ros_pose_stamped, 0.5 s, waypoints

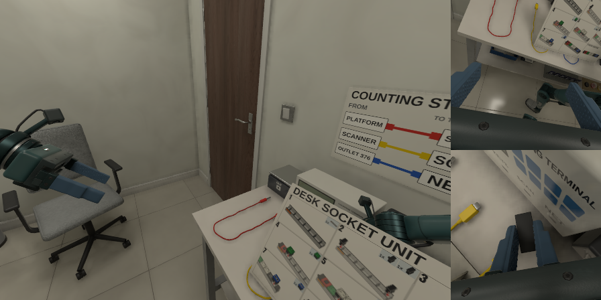R 507 -429 62, 58 -5 -81, -8 -100 1, 20. L 455 225 342, 15 -74 -66, -89 -40 24, 110. Base. Camera 121 -8 564, 91 -8 -41, -9 -100 0
right_pose: {position: {x: 0.5066, y: -0.4292, z: 0.0619}, orientation: {x: 0.951, y: -0.037, z: 0.308, w: 0.016}}
right_gripper: {position: 0.0203}
left_pose: {position: {x: 0.4548, y: 0.2246, z: 0.3424}, orientation: {x: 0.790, y: -0.453, z: 0.273, w: 0.309}}
left_gripper: {position: 0.1100}
base: {forward: 0.0000, left: 0.0000, turn_left: 0.000}

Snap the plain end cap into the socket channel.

right_pose: {position: {x: 0.4775, y: -0.4451, z: 0.1067}, orientation: {x: 0.963, y: -0.150, z: 0.219, w: 0.040}}
right_gripper: {position: 0.0144}
left_pose: {position: {x: 0.4551, y: 0.2246, z: 0.3422}, orientation: {x: 0.790, y: -0.453, z: 0.273, w: 0.309}}
base: {forward: 0.0002, left: 0.0000, turn_left: 0.000}
